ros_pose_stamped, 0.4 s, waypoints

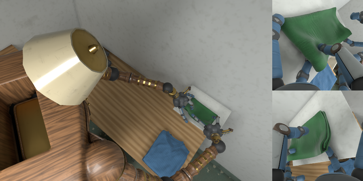R 891 -211 1219, 53 59 -60, -54 -31 -78, 70, tips 0 -45 179, 146 0 158, 0 45 179, -146 0 157. L 826 -44 1199, 54 -57 -62, 42 -45 79, 6, tips 0 14 180, 115 0 177, 1 -12 181, -116 0 177. Base. Camera 114 -362 2520, 26 42 -87, 90 -44 6
right_pose: {position: {x: 0.8914, y: -0.2113, z: 1.2191}, orientation: {x: -0.802, y: 0.399, z: -0.119, w: 0.430}}
right_gripper: {position: 0.0704}
right_thumb: {thumb_x: 0.0000, thumb_y: -0.0448, thumb_z: 0.1785}
right_index: {index_x: 0.1459, index_y: 0.0001, index_z: 0.1578}
right_middle: {middle_x: -0.0002, middle_y: 0.0452, middle_z: 0.1789}
right_ring: {ring_x: -0.1460, ring_y: -0.0001, ring_z: 0.1574}
left_pose: {position: {x: 0.8258, y: -0.0444, z: 1.1986}, orientation: {x: 0.836, y: 0.330, z: 0.164, w: 0.406}}
left_gripper: {position: 0.0057}
left_thumb: {thumb_x: 0.0000, thumb_y: 0.0138, thumb_z: 0.1804}
left_index: {index_x: 0.1154, index_y: 0.0000, index_z: 0.1771}
left_middle: {middle_x: 0.0008, middle_y: -0.0115, middle_z: 0.1809}
left_ring: {ring_x: -0.1160, ring_y: -0.0001, ring_z: 0.1770}
base: {forward: 0.0000, left: 0.0000, turn_left: 0.000}

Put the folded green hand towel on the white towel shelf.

right_pose: {position: {x: 0.8621, y: -0.2475, z: 1.2177}, orientation: {x: -0.802, y: 0.399, z: -0.118, w: 0.429}}
right_gripper: {position: 0.0708}
right_thumb: {thumb_x: 0.0000, thumb_y: -0.0443, thumb_z: 0.1784}
right_index: {index_x: 0.1462, index_y: 0.0001, index_z: 0.1575}
right_middle: {middle_x: -0.0002, middle_y: 0.0449, middle_z: 0.1788}
right_ring: {ring_x: -0.1455, ring_y: -0.0001, ring_z: 0.1579}
left_pose: {position: {x: 0.8257, y: -0.0444, z: 1.1987}, orientation: {x: 0.836, y: 0.330, z: 0.164, w: 0.406}}
left_gripper: {position: 0.0000}
left_thumb: {thumb_x: 0.0000, thumb_y: -0.0047, thumb_z: 0.1696}
left_index: {index_x: 0.1153, index_y: 0.0000, index_z: 0.1771}
left_middle: {middle_x: 0.0000, middle_y: 0.0144, middle_z: 0.1646}
left_ring: {ring_x: -0.1165, ring_y: -0.0001, ring_z: 0.1769}
base: {forward: -0.0001, left: 0.0000, turn_left: 0.000}
